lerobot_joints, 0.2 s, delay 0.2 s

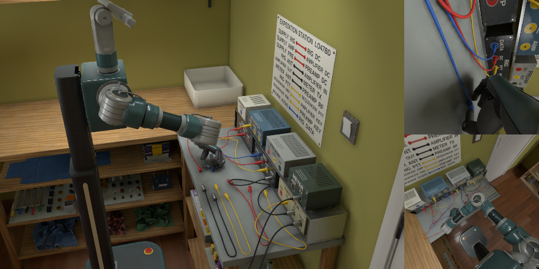R joints 68 4 -114 90 40 -115 93, 439 -26 5, -15 -67 -73, 97 -23 0, 9, tips 17 30 106, 18 64 108, 7 43 74, -10 40 66, -22 39 59. Torso joints 728. Base. Camera 72 -1411 1031, 19 84 -51, 97 -23 -1
{"j1.pos": 68.2, "j2.pos": 4.3, "j3.pos": -114.0, "j4.pos": 90.1, "j5.pos": 40.2, "j6.pos": -114.7, "j7.pos": 93.4, "grip.pos": 10, "thumb_x.pos": 17.5, "thumb_y.pos": 29.6, "thumb_z.pos": 106.4, "index_x.pos": 17.5, "index_y.pos": 64.3, "index_z.pos": 108.0, "middle_x.pos": 6.5, "middle_y.pos": 43.2, "middle_z.pos": 74.5, "ring_x.pos": -9.8, "ring_y.pos": 40.5, "ring_z.pos": 65.8, "little_x.pos": -21.5, "little_y.pos": 39.3, "little_z.pos": 59.0, "t1.pos": 727.7, "forward.pos": 0.0, "left.pos": 0.0, "turn_left.pos": 0.0}

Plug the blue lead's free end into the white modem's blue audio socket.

{"j1.pos": 67.8, "j2.pos": 4.3, "j3.pos": -114.0, "j4.pos": 89.7, "j5.pos": 39.7, "j6.pos": -114.4, "j7.pos": 93.2, "grip.pos": 9, "thumb_x.pos": 17.5, "thumb_y.pos": 29.6, "thumb_z.pos": 106.9, "index_x.pos": 17.2, "index_y.pos": 64.3, "index_z.pos": 108.0, "middle_x.pos": 6.1, "middle_y.pos": 43.4, "middle_z.pos": 73.9, "ring_x.pos": -10.0, "ring_y.pos": 40.3, "ring_z.pos": 65.3, "little_x.pos": -21.0, "little_y.pos": 39.1, "little_z.pos": 58.3, "t1.pos": 727.6, "forward.pos": 0.0, "left.pos": 0.0, "turn_left.pos": 0.0}
